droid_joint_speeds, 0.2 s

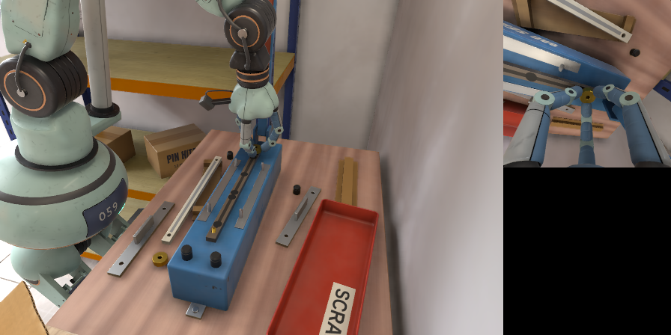R joints -10 8 119 9 43 -83, 371 106 102, -1 14 -99, 6 99 14, 20, tips 0 -17 146, 15 10 146, -17 8 146. Torso joints 208. Base. Camera 570 -490 453, -28 79 -54, 94 33 1

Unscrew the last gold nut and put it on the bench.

[-0.01, 0.01, -0.01, -0.01, 0.02, -1.18, 0.96, 0.000, -0.005, 0.004, 0.000, 0.000, 0.000, 0.000, 0.000, 0.000, 0.000, 0.000, 0.000, 0.00]
